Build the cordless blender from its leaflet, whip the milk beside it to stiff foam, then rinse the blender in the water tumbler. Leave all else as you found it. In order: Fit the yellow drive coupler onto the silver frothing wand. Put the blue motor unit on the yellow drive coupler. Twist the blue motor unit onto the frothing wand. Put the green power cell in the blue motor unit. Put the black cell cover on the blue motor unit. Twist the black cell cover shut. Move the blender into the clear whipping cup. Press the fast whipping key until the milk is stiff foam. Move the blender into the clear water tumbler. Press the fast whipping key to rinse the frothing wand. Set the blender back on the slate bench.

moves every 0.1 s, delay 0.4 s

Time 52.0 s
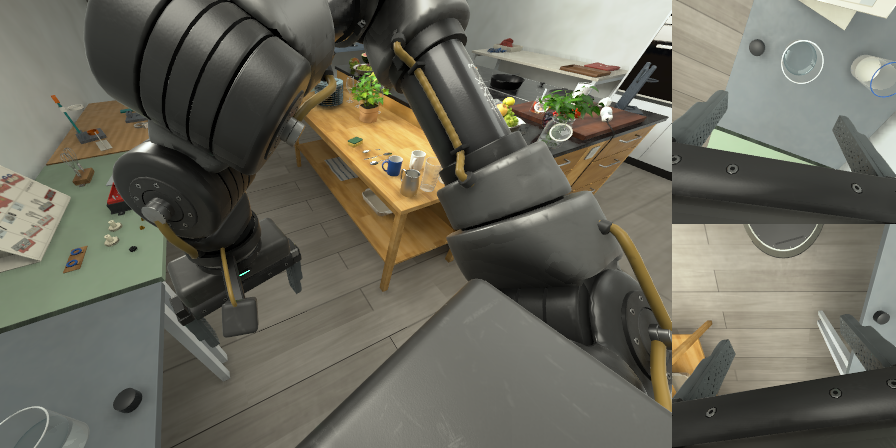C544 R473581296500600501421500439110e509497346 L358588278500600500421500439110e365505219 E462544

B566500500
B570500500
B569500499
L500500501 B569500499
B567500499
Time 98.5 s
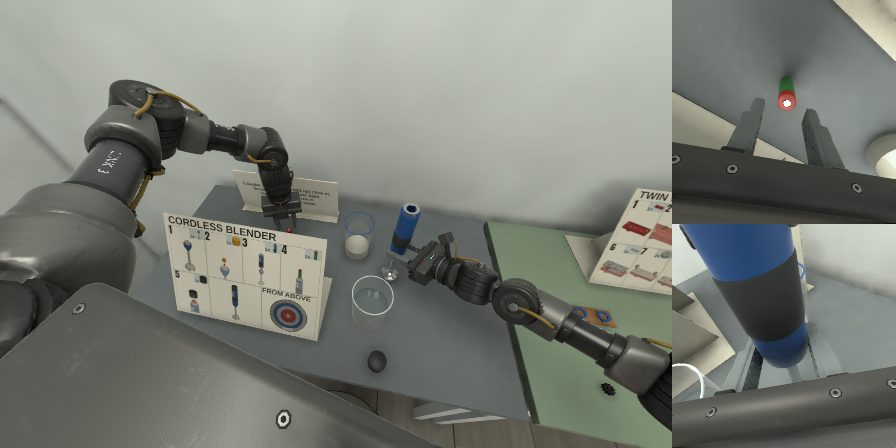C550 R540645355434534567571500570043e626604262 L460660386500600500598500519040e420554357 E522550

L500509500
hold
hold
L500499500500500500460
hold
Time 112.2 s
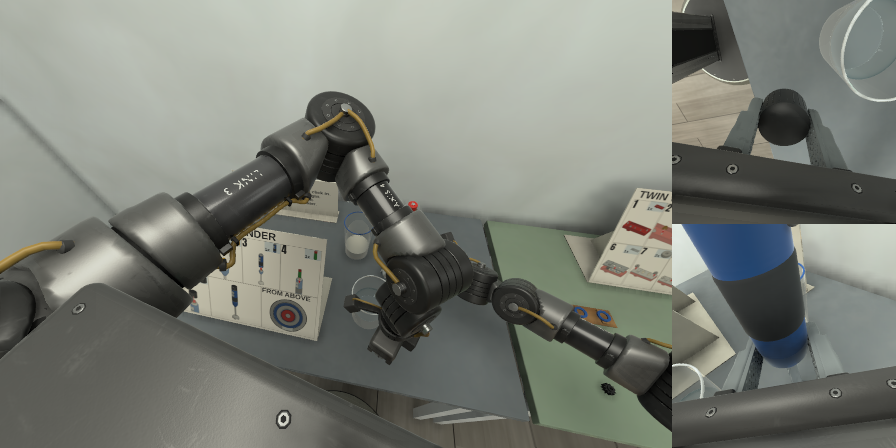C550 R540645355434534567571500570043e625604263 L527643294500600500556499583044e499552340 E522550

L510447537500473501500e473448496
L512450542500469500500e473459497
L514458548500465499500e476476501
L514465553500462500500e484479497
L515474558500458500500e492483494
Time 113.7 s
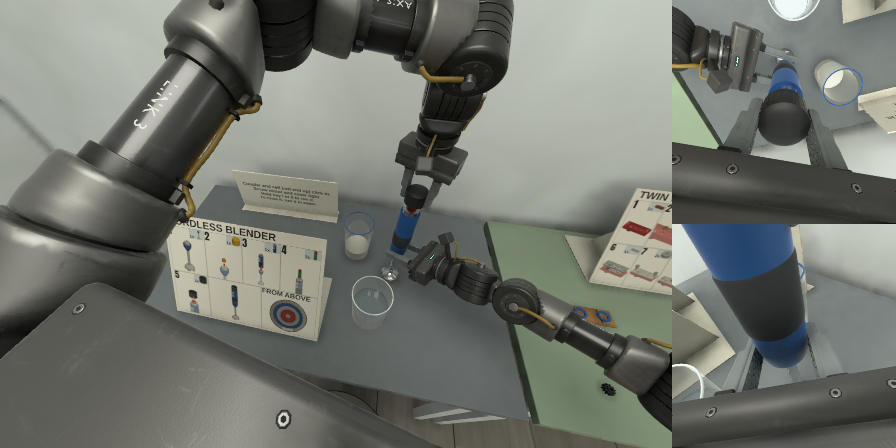C550 R540645355434534567571500570043e626604262 L543596352500600499422500563044e483512340 E522550

hold
L500500500500499500500
L500502500500494500500
L501504500500489500500
L500505500500490500500
L500505500500493500500
L500506500500496500500
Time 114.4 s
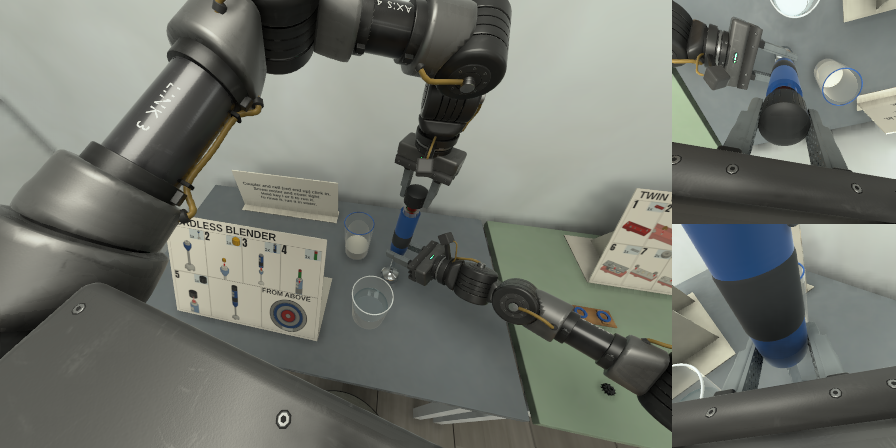C550 R540645355434534567571500570043e626604262 L543596352500600500421500562044e483513341 E522550

L500506500
L500506500
L500506500
L500506500
L500505500
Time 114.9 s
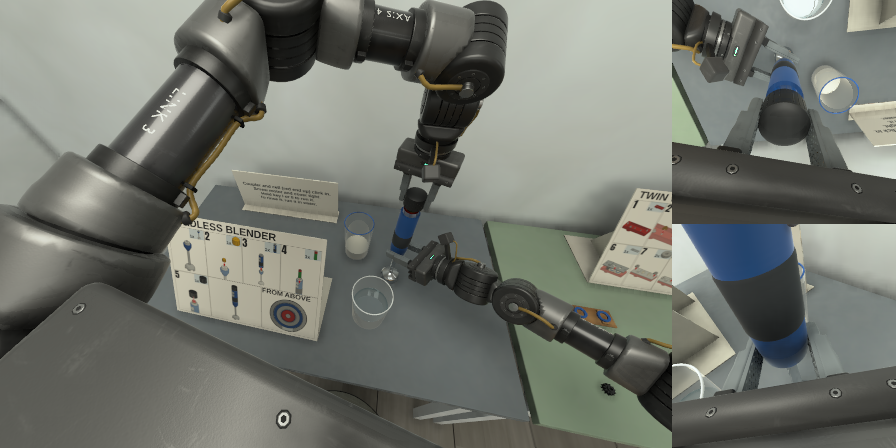C550 R540645355434534567571500570043e626604262 L543599352500600500414500550044e484516342 E522550

L500504500
L500503500
L500503499
L500503499
L500503500
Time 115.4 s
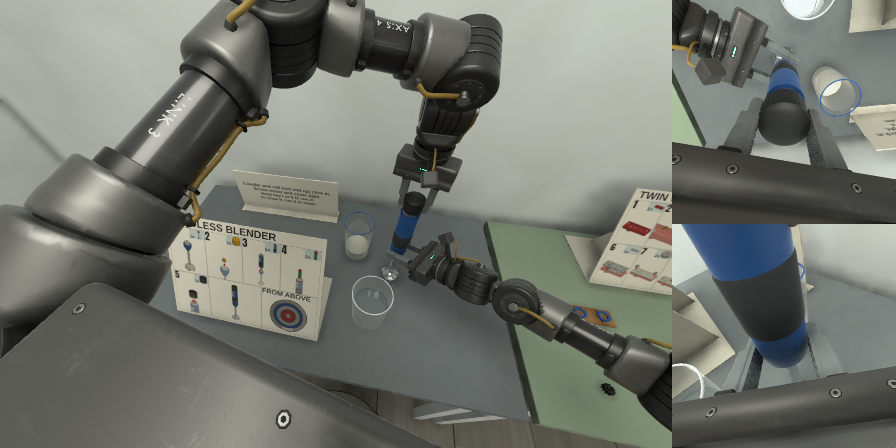C550 R540645355434534567571500570043e626604262 L543602353500600500414500550044e484518343 E522550

L500502500
L500502500
hold
hold
L500502500500522500500
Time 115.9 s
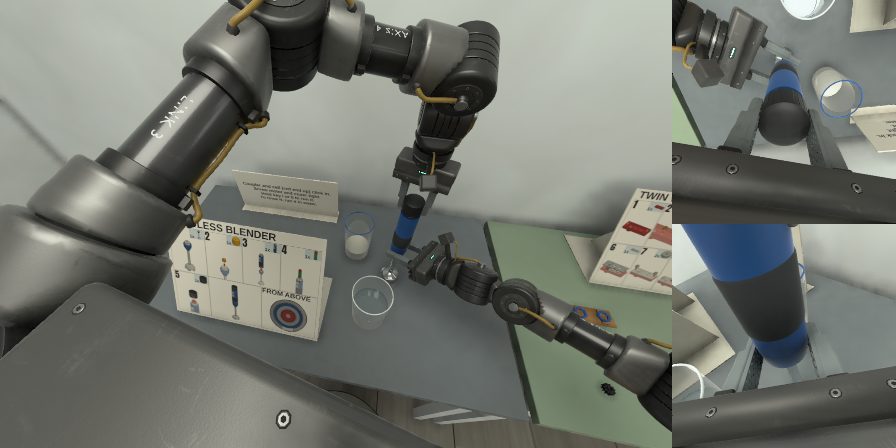C550 R540645355434534567571500570043e626604262 L543603353500600500414500550044e484519343 E522550

L500502500500545500500e501490495
L500502500500557500500
L500502500500559500500
L500502500500559500500e502487492
L500502500500559500500
L500502500500559500500
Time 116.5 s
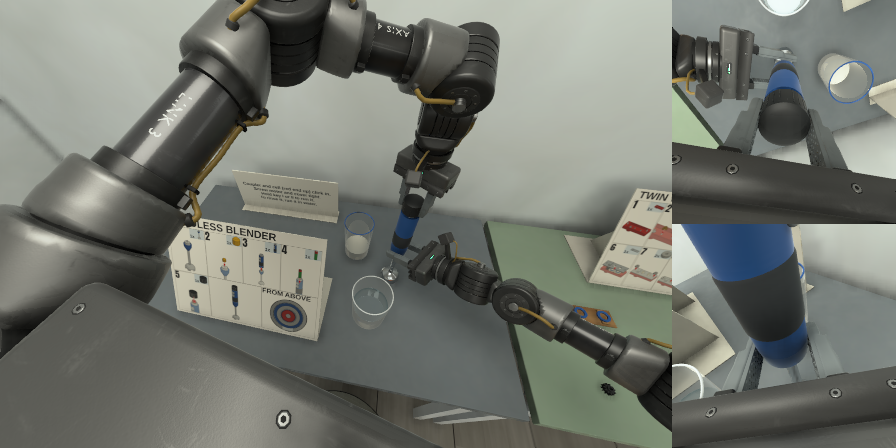C550 R540645355434534567571500570043e626604262 L543603353500600500439500579044e484517342 E522550

L500502500500560500500e504488491
L500502500500560500500
L500502500500559500500
L500502500500559500500e501499499
L500502501500559500500
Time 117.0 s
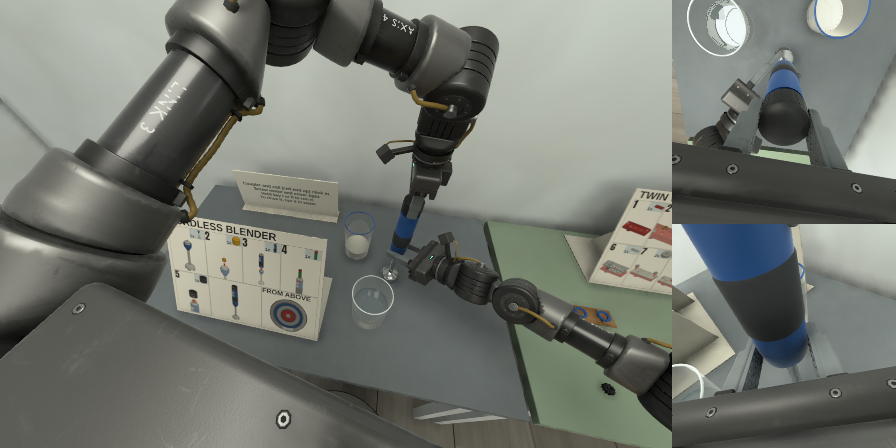C550 R540645355434534567571500570043e626604263 L543603353500600500535500594044e486510338 E522550

L500502501500559500500e500502501
L500502501500559500500e500502501
L500502500500559500500
L501502501500559500500e500501501
L501502500500559500500e499504503
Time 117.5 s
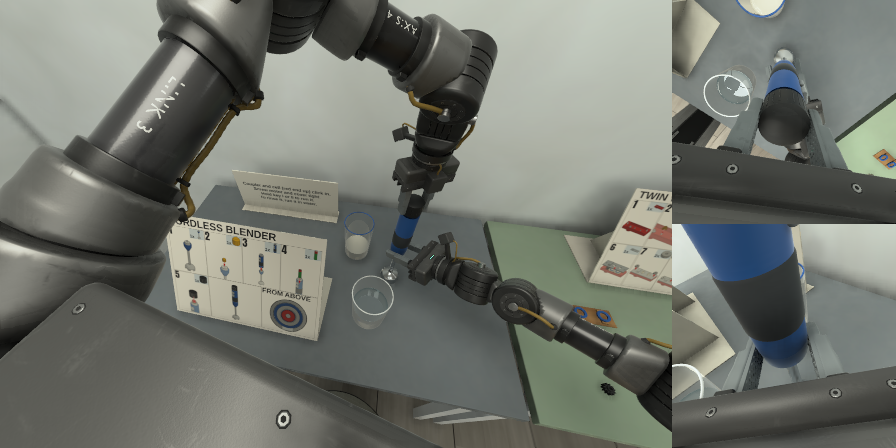C550 R540645355434534567571500570043e626604262 L543603352500600500598500520044e487507336 E522550

L500502501500558499500
L500502501500559499500e499500500
L500502500500558499500e500501501
L501502500500559500500e500503502
L501502501500560500500e500502502
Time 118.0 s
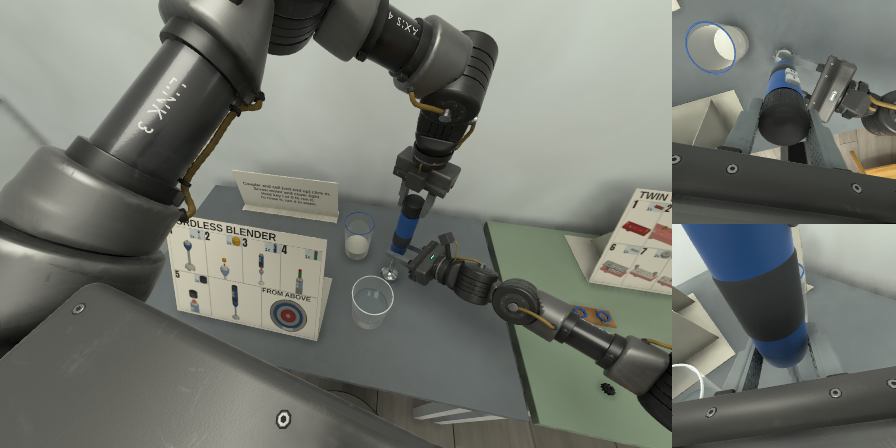C550 R540645355434534567571500570043e626604262 L543604352499600500568500427044e487507336 E522550

L501502500500559500500e500502501
L500502500500559499500e500501501
L500502500500558499500e500501501
L500502501500559500500e500501501
L501502500500559500500
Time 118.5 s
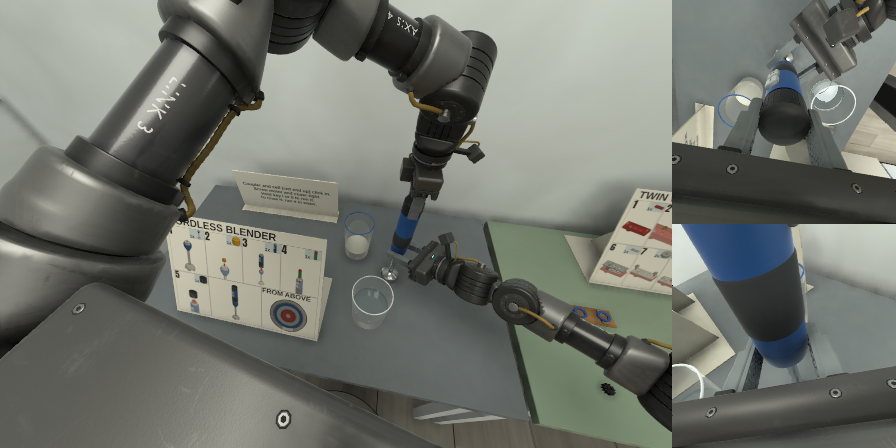C550 R540645355434534567571500570043e626604262 L543604352499600500473500404044e487507336 E522550

L501502500500555500500
L501502500500536500500
L500502500500515500500
L500502500
hold
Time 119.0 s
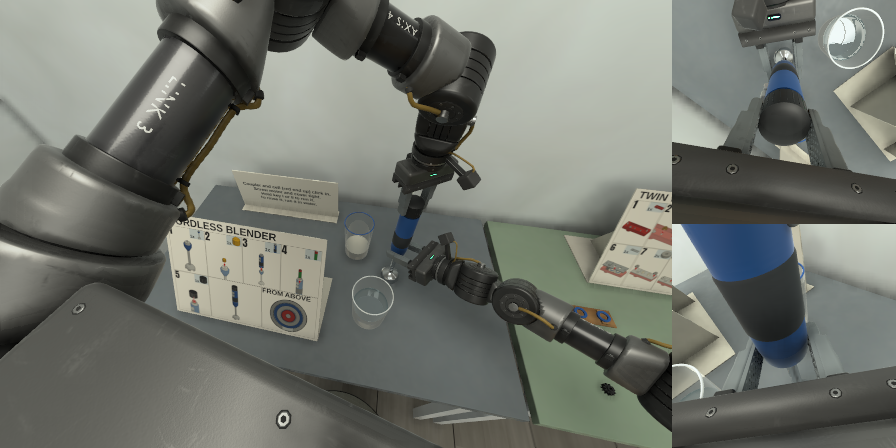C550 R540645355434534567571500570043e626604262 L543604352500600500404500471044e487506335 E522550

hold
L500500500
hold
hold
hold
hold
